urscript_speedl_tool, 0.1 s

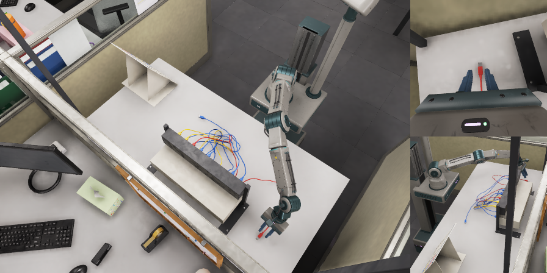R 222 1373 240, -38 85 -36, -69 0 73, 28. Base. Camera 1431, -3 88 48, 100 4 0

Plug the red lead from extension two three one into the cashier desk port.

speedl(in_tool([0.004, 0.012, 0.019, -0.01, -0.01, 0.08]), a=5)
rq_move(191)
set_base([0.000, 0.000, 0.00])
